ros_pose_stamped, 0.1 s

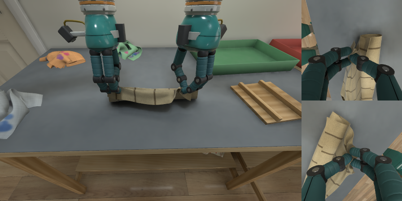R 429 -90 72, -18 0 -98, -81 -56 14, 0, tips 0 -8 142, 12 4 145, -12 4 144. L 430 90 72, -20 -1 -98, 98 -6 -20, 0, tips 0 5 142, 12 -8 145, -12 -7 145. Base. Head 0 45. Camera 190 0 265, 71 0 -71, 0 -100 0
right_pose: {position: {x: 0.4294, y: -0.0896, z: 0.0722}, orientation: {x: 0.880, y: -0.466, z: -0.079, w: 0.041}}
right_gripper: {position: 0.0000}
right_thumb: {thumb_x: 0.0000, thumb_y: -0.0083, thumb_z: 0.1425}
right_index: {index_x: 0.0115, index_y: 0.0041, index_z: 0.1451}
right_middle: {middle_x: -0.0115, middle_y: 0.0040, middle_z: 0.1437}
left_pose: {position: {x: 0.4305, y: 0.0903, z: 0.0723}, orientation: {x: -0.724, y: -0.682, z: 0.077, w: 0.064}}
left_gripper: {position: 0.0000}
left_thumb: {thumb_x: 0.0000, thumb_y: 0.0045, thumb_z: 0.1419}
left_index: {index_x: 0.0115, index_y: -0.0084, index_z: 0.1449}
left_middle: {middle_x: -0.0115, middle_y: -0.0075, middle_z: 0.1450}
base: {forward: 0.0000, left: 0.0000, turn_left: 0.000}
head: {pan: -0.002, tilt: 0.785}

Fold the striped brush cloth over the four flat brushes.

right_pose: {position: {x: 0.4448, y: -0.0917, z: 0.0743}, orientation: {x: 0.858, y: -0.500, z: -0.097, w: 0.061}}
right_thumb: {thumb_x: 0.0000, thumb_y: 0.0050, thumb_z: 0.1355}
right_index: {index_x: 0.0115, index_y: -0.0079, index_z: 0.1391}
right_middle: {middle_x: -0.0115, middle_y: -0.0047, middle_z: 0.1395}
left_pose: {position: {x: 0.4459, y: 0.0923, z: 0.0734}, orientation: {x: -0.719, y: -0.684, z: 0.093, w: 0.085}}
left_thumb: {thumb_x: 0.0000, thumb_y: -0.0077, thumb_z: 0.1355}
left_index: {index_x: 0.0115, index_y: 0.0046, index_z: 0.1389}
left_middle: {middle_x: -0.0115, middle_y: 0.0043, middle_z: 0.1397}
base: {forward: 0.0001, left: -0.0001, turn_left: 0.000}
head: {pan: -0.005, tilt: 0.784}
